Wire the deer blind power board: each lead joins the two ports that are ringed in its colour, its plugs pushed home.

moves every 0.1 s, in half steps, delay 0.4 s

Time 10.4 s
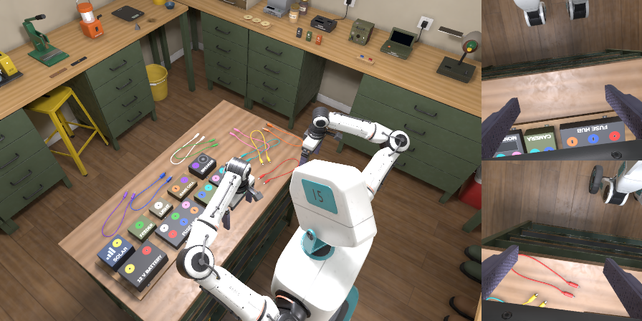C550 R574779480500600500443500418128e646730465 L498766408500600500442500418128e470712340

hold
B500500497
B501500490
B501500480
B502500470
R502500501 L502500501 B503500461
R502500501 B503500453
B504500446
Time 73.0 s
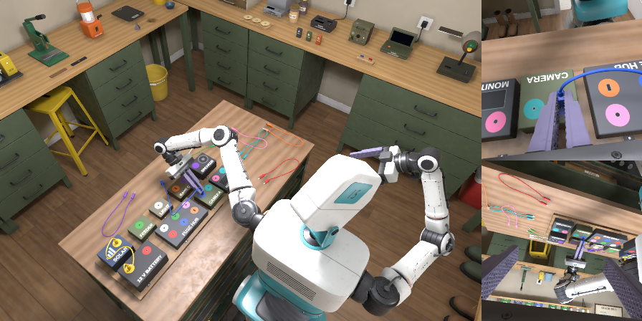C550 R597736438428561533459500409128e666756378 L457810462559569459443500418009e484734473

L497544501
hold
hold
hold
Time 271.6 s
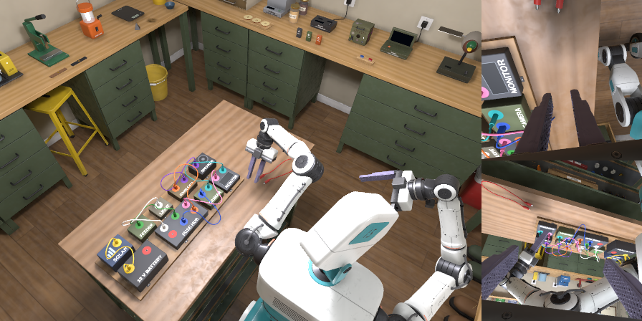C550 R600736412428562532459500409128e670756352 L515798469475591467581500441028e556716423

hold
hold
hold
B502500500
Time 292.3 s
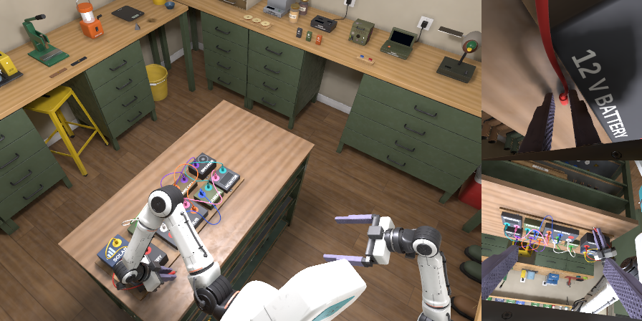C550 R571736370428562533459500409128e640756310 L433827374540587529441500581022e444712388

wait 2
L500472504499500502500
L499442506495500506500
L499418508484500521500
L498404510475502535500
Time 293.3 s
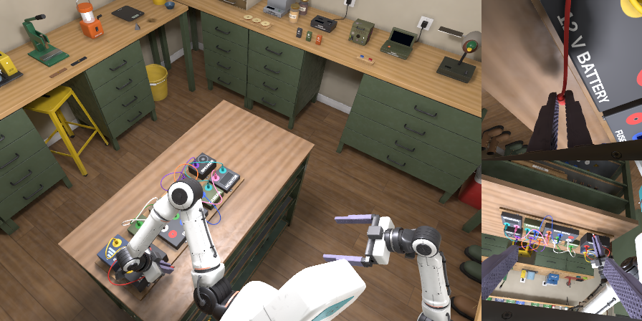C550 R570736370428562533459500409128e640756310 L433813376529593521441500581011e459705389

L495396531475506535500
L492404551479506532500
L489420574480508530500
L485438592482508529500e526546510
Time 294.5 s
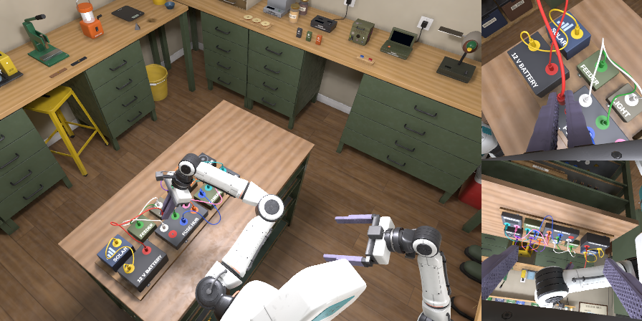C550 R571736370428562533459500409128e640756310 L428776411455586478456500590011e524732393

L500530500499504502500
L500510500
L502500501500500500500
hold
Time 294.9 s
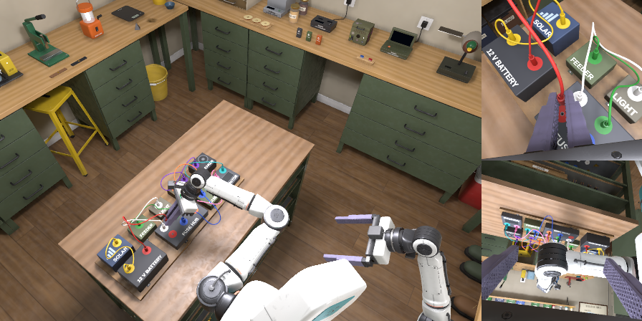C550 R571736370428562533459500409128e640756310 L428795414445581479463499593011e529749392

hold
hold
hold
L503522497
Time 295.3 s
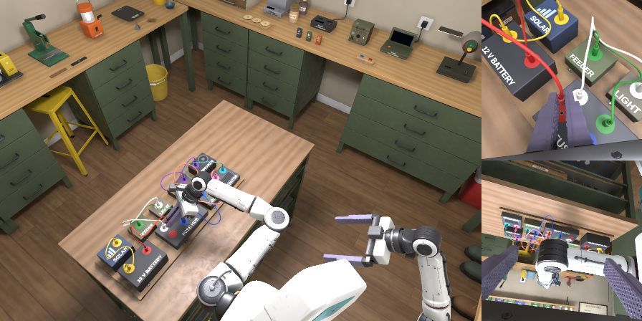C550 R571736370428562533459500409128e640756310 L428797414445581479464500593011e530751392

L509542495
L510548493
L509544495501500498500
L505534498
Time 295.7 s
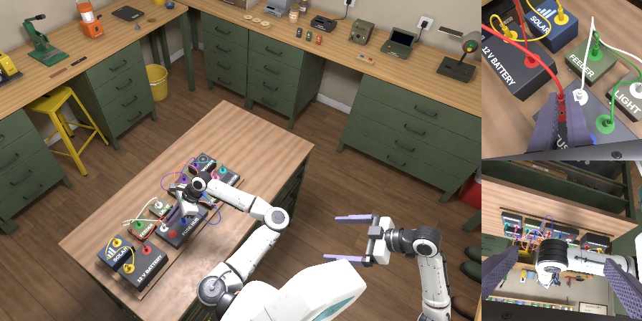C550 R571736370428561533459500409128e640756310 L428798414445581479464499593011e530751392

L503526499
L500520500
L500516500
L500516500
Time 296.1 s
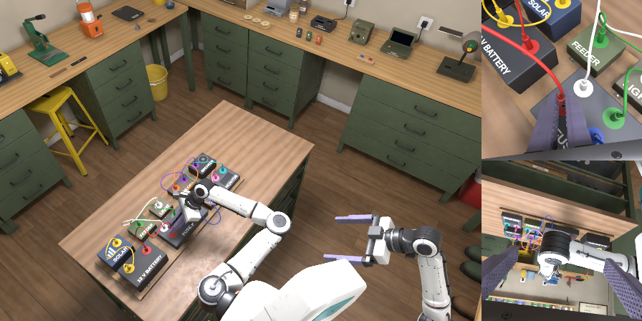C550 R571736370428562533459500409128e640756310 L430808413445581479464500593011e532757390

L500518500
L500522500
L500528500
L502532501
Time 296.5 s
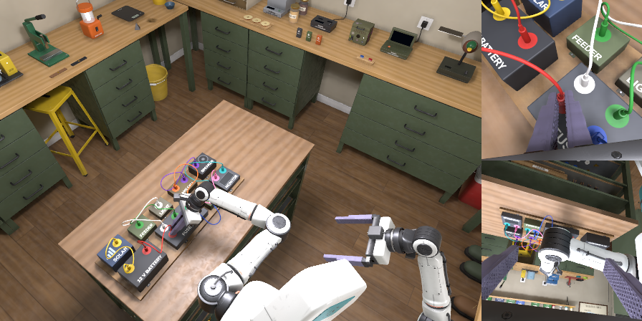C550 R571736370428561533459500409128e640756310 L430812413445581479464499593011e532759390

L502536501
L502538501
L502544501
hold
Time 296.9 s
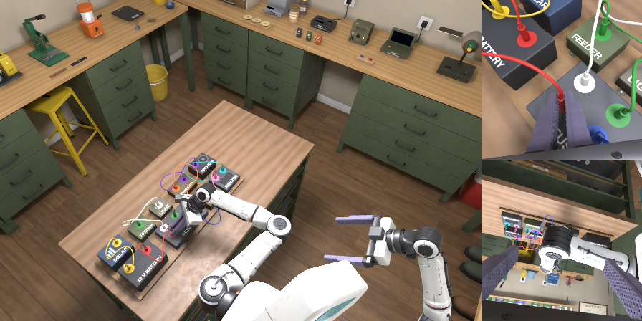C550 R571736369428561533459500409128e640756310 L430813413443580479464499593011e533761389

L504544502
hold
hold
L502520501501500494500
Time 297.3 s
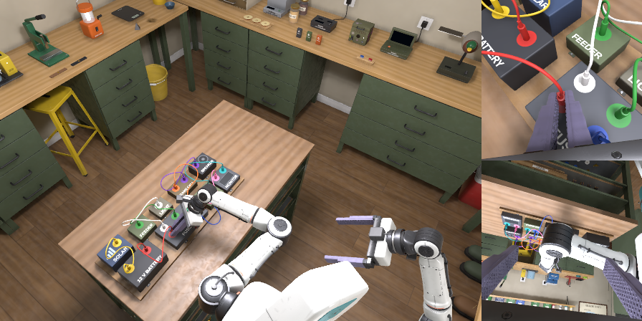C550 R571736369428561533459500409128e640756310 L430814413442579479464498593011e533762389

L500500500499500497517
L500496500500500500500
hold
hold
hold
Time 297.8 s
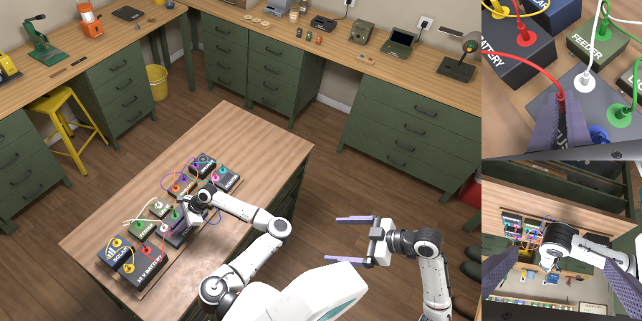C550 R571736369428561533459500409128e640756310 L430814413442578479464498593011e533763389

hold
L504496502
L515476507498500499500e505478498
L528452511496500498500
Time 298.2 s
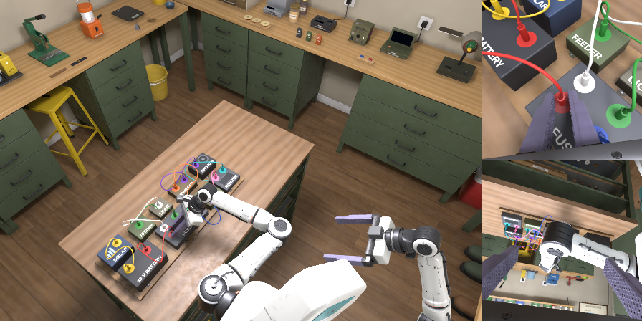C550 R571736370428561533459500409128e640756310 L430813413441578479464498593028e534763388

L534426513497500497500
L534408513501500494500
L528400511504498491500
L523398508506498487500
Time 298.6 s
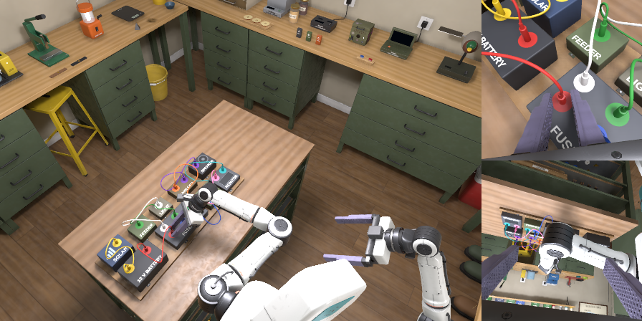C550 R571736370428562533459500409128e640756310 L431811413442578479464499593028e534760388

L513396506504500486500
L507396503504500486500e474418504
L509396504504500486500
L517402506504500486500
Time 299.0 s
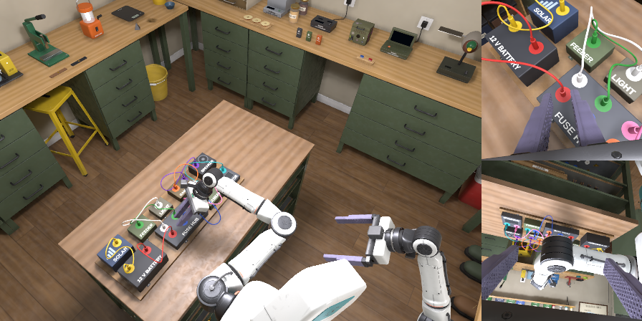C550 R571736370428561533459500409128e640756310 L438792416446581479464500593028e535749387

L538436513506500487500
L553476518505500489500
L542512514503500493500
L521534507502500495500
